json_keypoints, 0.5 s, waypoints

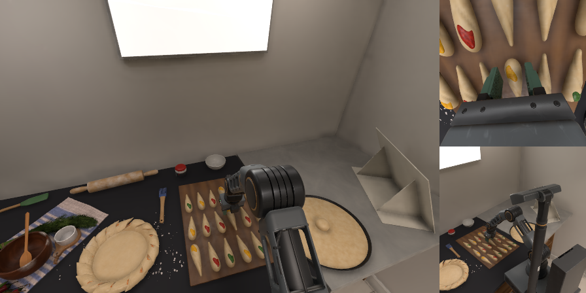R 604 63 42, 25 5 -97, 19 -98 0, 43. Base. Camera 29 158 739, 84 -8 -54, -9 -100 0
{"arm": {"points": [573.8, 56.5, 158.1, 597.4, 93.7, 42.1, 609.7, 31.4, 42.0]}, "base": [0.0, 0.0, 0.000]}

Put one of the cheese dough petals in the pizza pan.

{"arm": {"points": [574.6, 56.6, 144.1, 600.2, 85.0, 28.1, 609.0, 40.4, 28.0]}}
